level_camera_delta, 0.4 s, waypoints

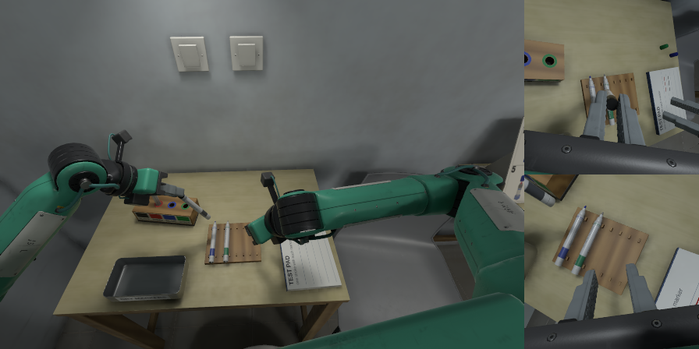R -12 526 317, -38 85 38, 79 8 60, 33. L -211 439 363, 48 78 40, 88 -40 -27, 12. Base. Head -11 46. Camera 1416, 0 72 69, 100 0 0

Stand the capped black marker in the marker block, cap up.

R429533515489550488500 L360489548492480538488 B500500500
